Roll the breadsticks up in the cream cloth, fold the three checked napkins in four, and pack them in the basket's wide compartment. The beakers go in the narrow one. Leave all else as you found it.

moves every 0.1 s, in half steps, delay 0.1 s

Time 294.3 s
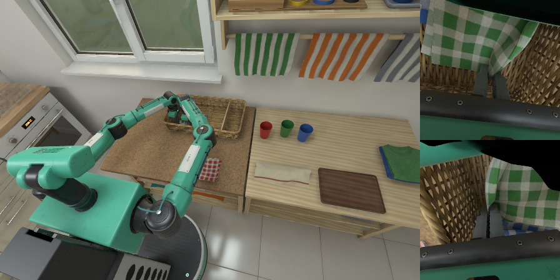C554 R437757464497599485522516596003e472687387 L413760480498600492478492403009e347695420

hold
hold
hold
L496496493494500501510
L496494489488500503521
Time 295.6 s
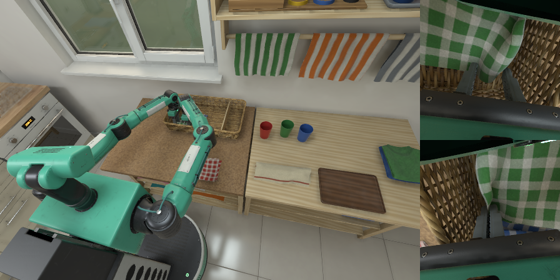C554 R437757464497599484522516596003e472687387 L413759476495598479479479405042e353694418

R499502494500500500511 L497494497
R498504490 L497490497
R498502492 L499488496
R499498496 L499486496
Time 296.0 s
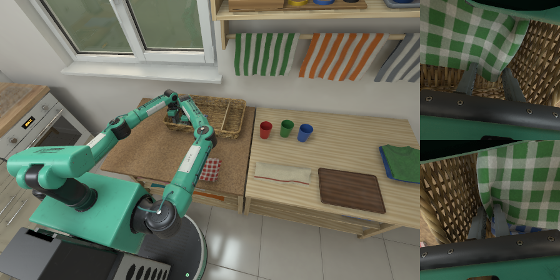C554 R437758463497599484522516596014e473687386 L413758476495598479479479405042e353694418

R500488498502500500500 L497482497
R500476500504500499500 L498476498504500499500
R504456499506500499500 L500462498508500498500
R508442498508500498505 L500448498510500498503e472472512
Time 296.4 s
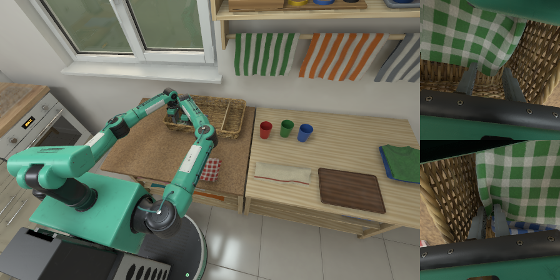C554 R437753464497599487522513597014e476684386 L413753477496598482478481404042e350692419

R513438495508500498500e523464491 L501442494512500497500
R521438491508500498509 L502442491512500497507
R527440490508500498500 L501444487512500497500
R530444487508500498509 L503444485512500497506
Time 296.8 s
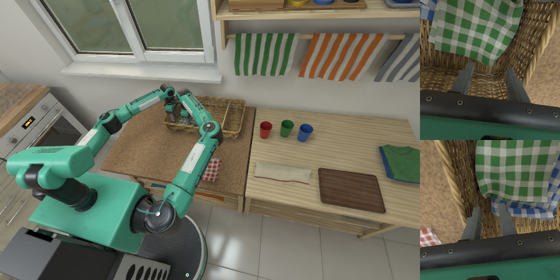C554 R442740462499600493522507597028e483676382 L414740475498600491478491403052e341685423

R532444485508500498500 L505444485511500496500
R530446485508500498503 L503446485509500496500
R522458489506500499500e519476486 L501460487508500498500
R513474493504500499500 L501474494
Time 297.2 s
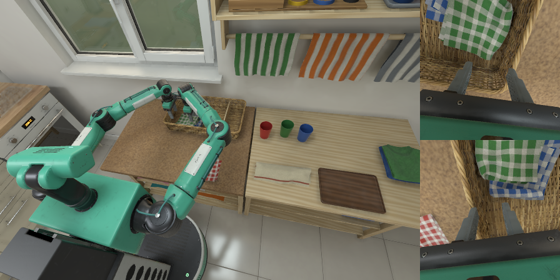C554 R448729460500600499522501597040e491670377 L415730473500600499478499402058e335680424

R503486497 L499488496502500500500
R500494498 L500494498500500500503
hold
hold
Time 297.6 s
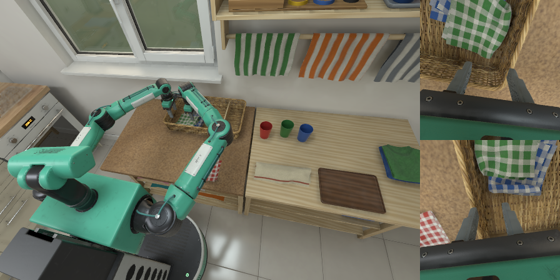C554 R449727460500600500522500597040e492669377 L415728473500600500478500402061e335680424

hold
hold
B500497500
B500487500
B500473500
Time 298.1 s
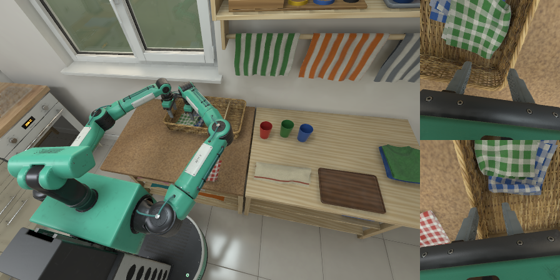C554 R450727459500600500522500597040e494669376 L416728472500600499478500402061e338680424

B499460500
L509498494 B499450500
B499444500
B499442501
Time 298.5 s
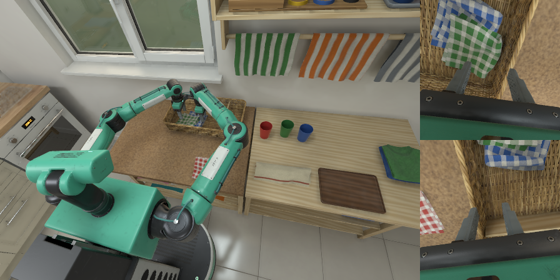C554 R472727453500600500522500597040e515669370 L438728466500600500478500402061e358680418

B499442501
B499447500
B499455499
B499466500
